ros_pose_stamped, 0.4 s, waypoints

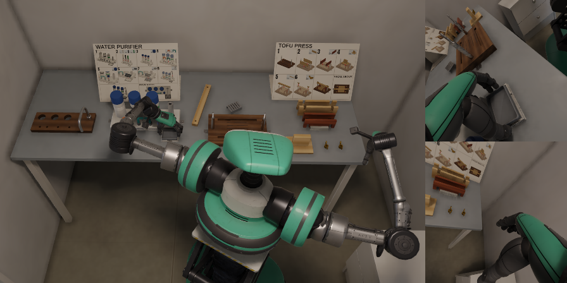R 462 -317 306, 0 0 -100, 100 1 0, 96, tips 15 -12 123, 21 106 124, 4 106 125, -13 107 122, -28 104 102. L 306 535 26, 1 0 -100, -49 87 0, 75, tips 15 -1 124, 24 -91 125, 6 -91 125, -10 -43 56, -22 -42 51. Base. Camera -595 -218 1533, 52 29 -80, 51 -86 1
right_pose: {position: {x: 0.4620, y: -0.3169, z: 0.3060}, orientation: {x: 0.704, y: 0.710, z: -0.001, w: 0.001}}
right_gripper: {position: 0.0960}
right_thumb: {thumb_x: 0.0150, thumb_y: -0.0121, thumb_z: 0.1231}
right_index: {index_x: 0.0211, index_y: 0.1057, index_z: 0.1242}
right_middle: {middle_x: 0.0040, middle_y: 0.1064, middle_z: 0.1253}
right_ring: {ring_x: -0.0125, ring_y: 0.1067, ring_z: 0.1216}
right_little: {little_x: -0.0281, little_y: 0.1044, little_z: 0.1022}
left_pose: {position: {x: 0.3056, y: 0.5350, z: 0.0265}, orientation: {x: -0.251, y: 0.968, z: -0.001, w: 0.003}}
left_gripper: {position: 0.0747}
left_thumb: {thumb_x: 0.0149, thumb_y: -0.0015, thumb_z: 0.1242}
left_index: {index_x: 0.0243, index_y: -0.0912, index_z: 0.1251}
left_middle: {middle_x: 0.0064, middle_y: -0.0911, middle_z: 0.1253}
left_ring: {ring_x: -0.0100, ring_y: -0.0430, ring_z: 0.0557}
left_little: {little_x: -0.0219, little_y: -0.0419, little_z: 0.0507}
base: {forward: 0.0000, left: 0.0000, turn_left: 0.000}

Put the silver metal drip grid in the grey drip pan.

right_pose: {position: {x: 0.4620, y: -0.3169, z: 0.3061}, orientation: {x: 0.704, y: 0.710, z: -0.001, w: 0.001}}
right_thumb: {thumb_x: 0.0149, thumb_y: -0.0120, thumb_z: 0.1231}
right_index: {index_x: 0.0211, index_y: 0.1056, index_z: 0.1242}
right_middle: {middle_x: 0.0039, middle_y: 0.1063, middle_z: 0.1253}
right_ring: {ring_x: -0.0126, ring_y: 0.1067, ring_z: 0.1216}
left_pose: {position: {x: 0.3180, y: 0.5281, z: 0.0592}, orientation: {x: -0.293, y: 0.956, z: -0.001, w: 0.003}}
left_gripper: {position: 0.0854}
left_thumb: {thumb_x: 0.0149, thumb_y: 0.0036, thumb_z: 0.1242}
left_index: {index_x: 0.0244, index_y: -0.0975, index_z: 0.1251}
left_middle: {middle_x: 0.0064, middle_y: -0.0972, middle_z: 0.1253}
left_ring: {ring_x: -0.0099, ring_y: -0.0413, ring_z: 0.0615}
left_little: {little_x: -0.0214, little_y: -0.0402, little_z: 0.0554}
